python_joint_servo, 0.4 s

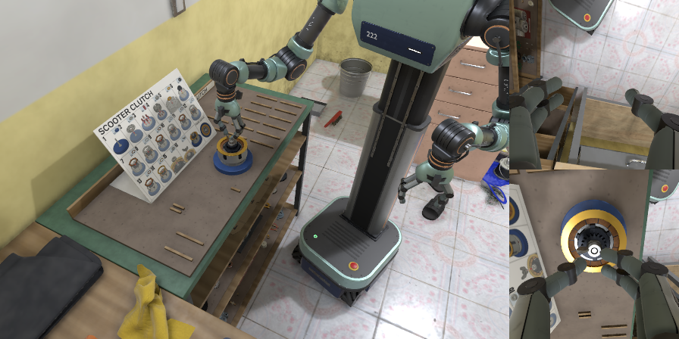R joints 15 19 96 20 -111 -105, 480 -337 154, -1 1 -100, -31 95 2, 17, tips 0 -18 144, 12 16 146, -12 16 146. L joints -21 21 136 21 -112 -43, 289 277 159, 0 0 -100, -51 86 -1, 78, tips 0 48 145, 12 -47 147, -12 -47 147. Torso joints 891. Base. Camera 1072 423 940, -48 -51 -71, -72 69 -1
right.servo_j([0.254, 0.332, 1.684, 0.358, -1.939, -1.841])
right.gripper.move(0.017)
right.move_thumb(0.000, -0.018, 0.144)
right.move_index(0.012, 0.016, 0.146)
right.move_middle(-0.012, 0.016, 0.146)
left.servo_j([-0.359, 0.361, 2.369, 0.369, -1.957, -0.758])
left.gripper.move(0.078)
left.move_thumb(0.000, 0.048, 0.145)
left.move_index(0.012, -0.047, 0.147)
left.move_middle(-0.012, -0.047, 0.147)
torso.move(0.891)
base.move(0.000, 0.000, 0.000)

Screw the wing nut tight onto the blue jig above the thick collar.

right.servo_j([0.247, 0.319, 1.682, 0.336, -1.925, -1.889])
right.gripper.move(0.022)
right.move_thumb(0.000, -0.021, 0.145)
right.move_index(0.012, 0.019, 0.146)
right.move_middle(-0.012, 0.020, 0.147)
left.gripper.move(0.079)
left.move_index(0.012, -0.048, 0.147)
left.move_middle(-0.012, -0.048, 0.147)
